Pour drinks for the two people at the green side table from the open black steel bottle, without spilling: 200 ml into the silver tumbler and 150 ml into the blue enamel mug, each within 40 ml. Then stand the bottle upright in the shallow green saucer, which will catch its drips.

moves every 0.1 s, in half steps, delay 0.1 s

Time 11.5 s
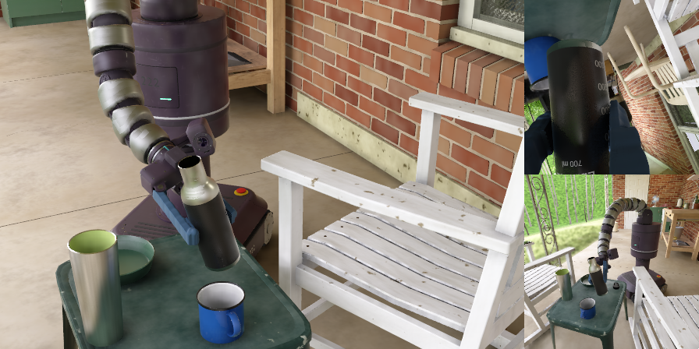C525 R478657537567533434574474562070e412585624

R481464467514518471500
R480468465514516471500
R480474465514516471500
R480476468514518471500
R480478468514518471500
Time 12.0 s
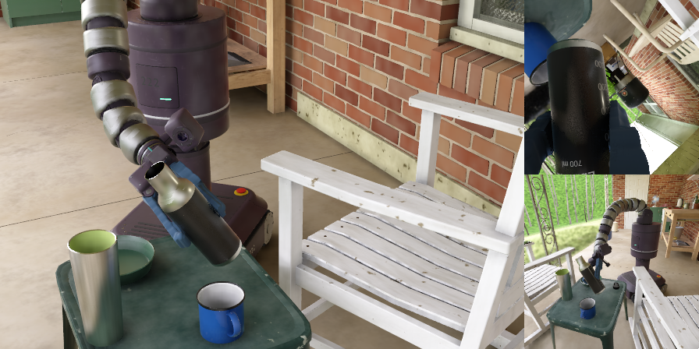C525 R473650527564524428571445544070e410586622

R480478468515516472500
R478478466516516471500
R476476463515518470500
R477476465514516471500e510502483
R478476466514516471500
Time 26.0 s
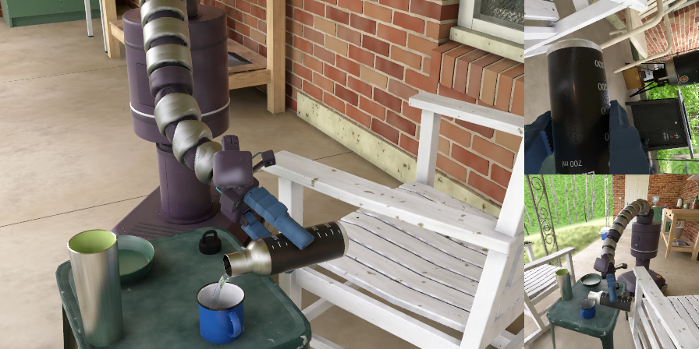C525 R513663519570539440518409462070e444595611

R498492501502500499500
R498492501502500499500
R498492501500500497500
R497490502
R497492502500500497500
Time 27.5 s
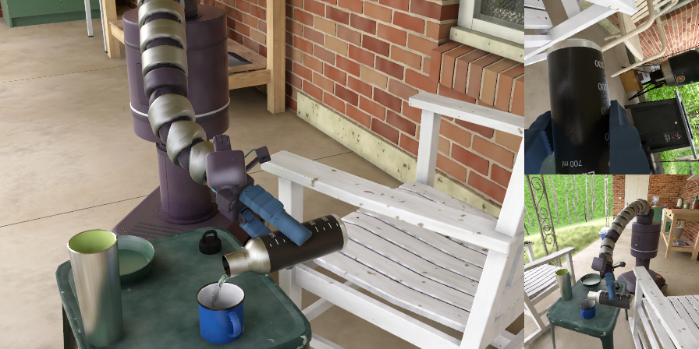C525 R512660519573536441512409460070e442596611

R500490503500500497500
R497492502
R500494503
R501500504498500504500
R503510505495500511500
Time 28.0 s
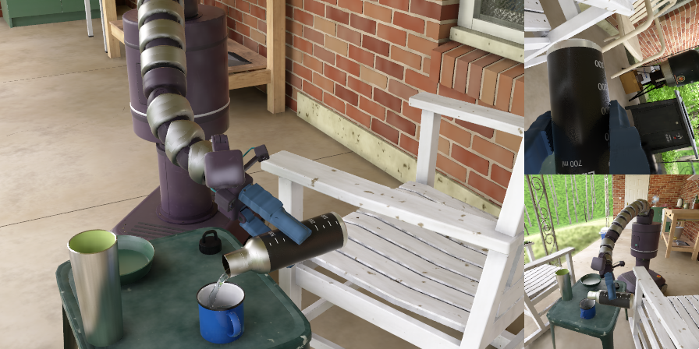C525 R512659519573535442511409459070e442596611

R506516505494500516500
R506522505491500521500
R503526505490502524500
R503526505490500524500
R502526503490500524500e525502504
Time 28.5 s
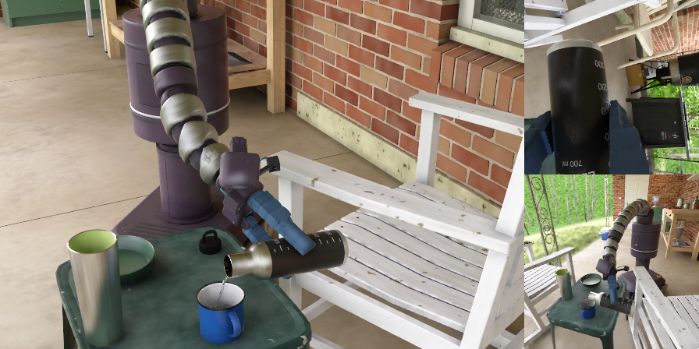C525 R514667520566543439527410466070e446596612

R501512504493500515500e517500503
R501500504e510498500
hold
hold
hold
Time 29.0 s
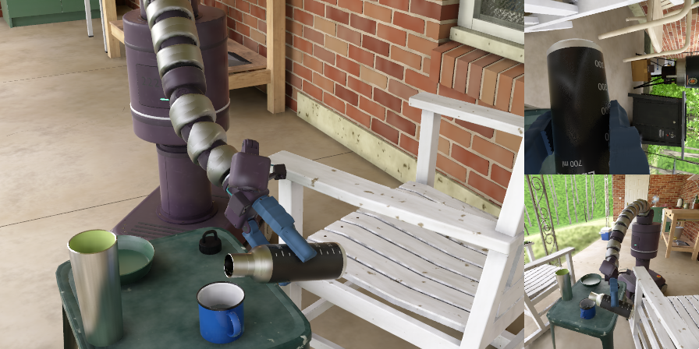C525 R514670520562547437536412470070e449596613

hold
hold
R502494503
hold
hold
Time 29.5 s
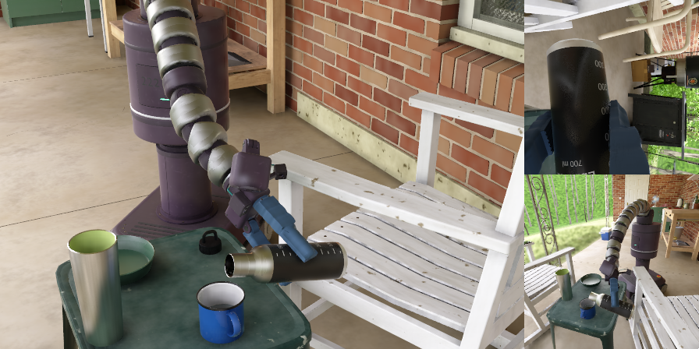C525 R514670520562547437536412470070e449596613

hold
hold
hold
hold
R478484518495496506500
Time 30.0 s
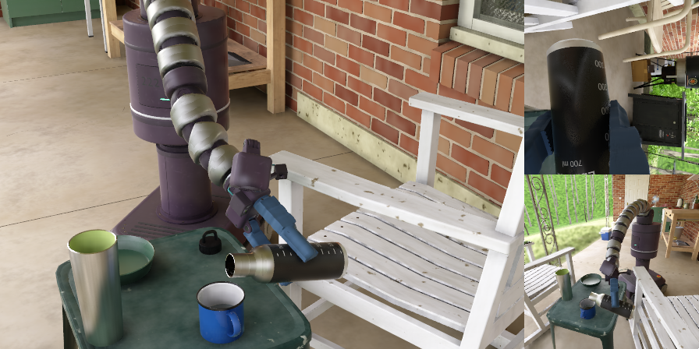C525 R514670520562547437536412470070e450596613

R454474533486490515500
R435470544483484522500e456434500
R433472550483478524500
R430472550481478526500
R429476548480478527500
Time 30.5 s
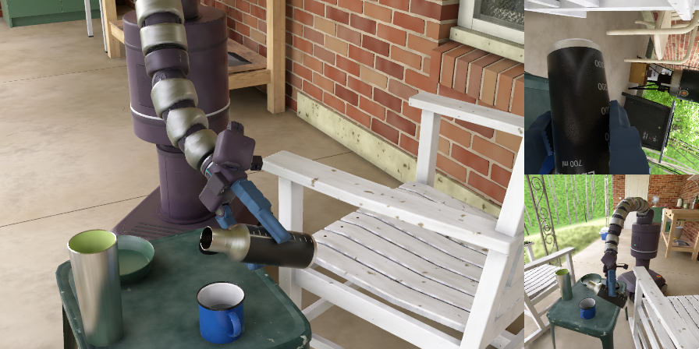C525 R501665529561548437553416487070e441583614

R427482549479478525500
R426482545477480523500
R428490547477480523500
R426488545477478523500
R424490542476478522500
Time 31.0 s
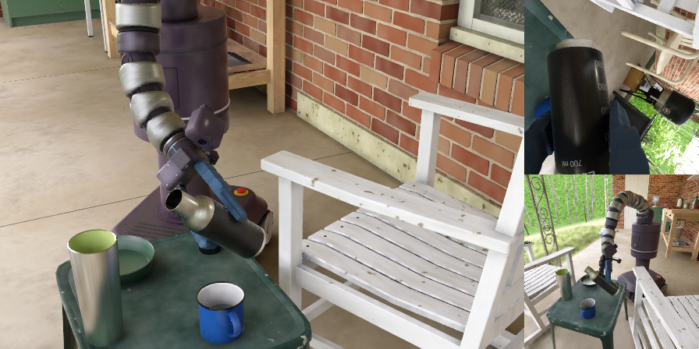C525 R479661542560549436572433518070e426569618

R423494543476478522500
R423496543475478520500
R423496540475478520500
R423500540475480520500
R420502540473480521500
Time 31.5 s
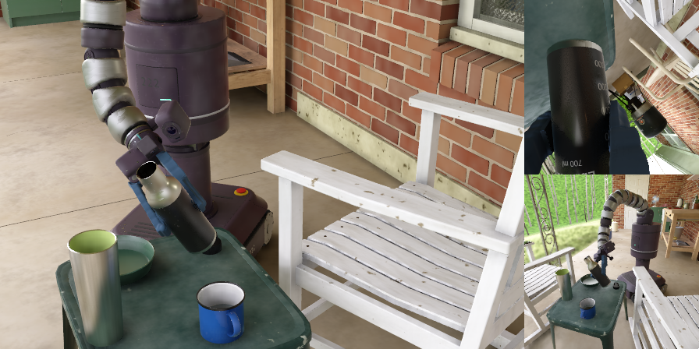C525 R460661552562546437578454543070e411569622

R421502537474478519500
R421502537474478519500
R421506537474480519500
R424512535474482519500
R433512530477482516500
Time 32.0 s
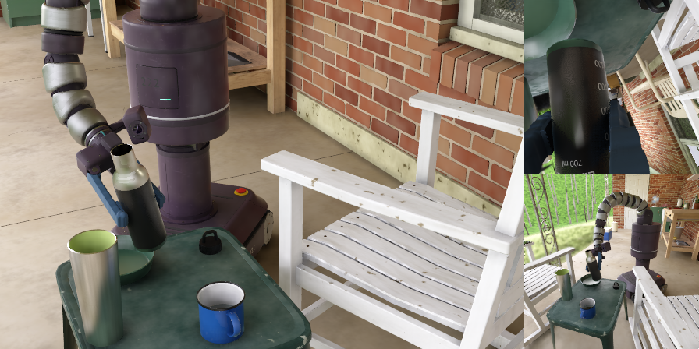C525 R439663562566542438573482566070e388573629

R441510525480484514500
R454506518484490512500
R466504514489494508500
R484502512495496506500
hold
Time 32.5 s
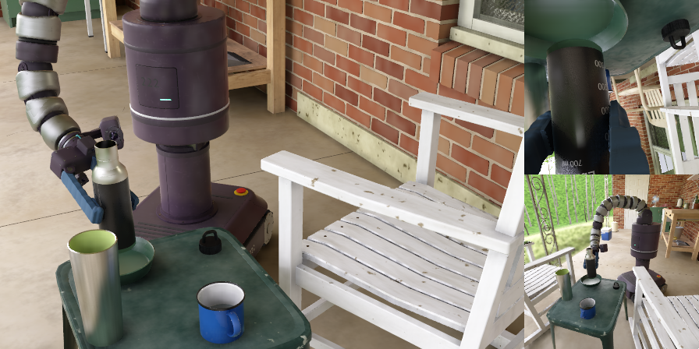C525 R426666567569540439566500575070e372579635

hold
hold
hold
R500496500
R500496497
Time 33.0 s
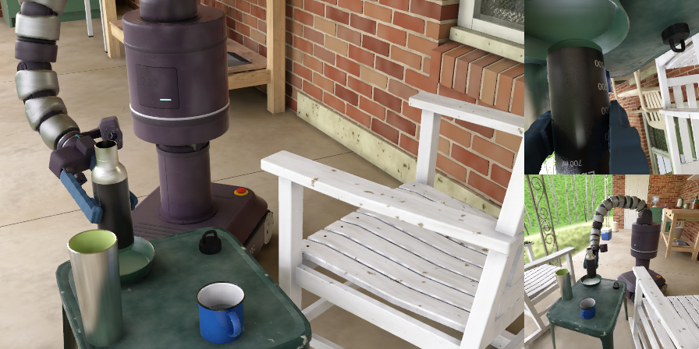C525 R426666567569541440566501575070e371579636

hold
hold
hold
R500506500
R498514501
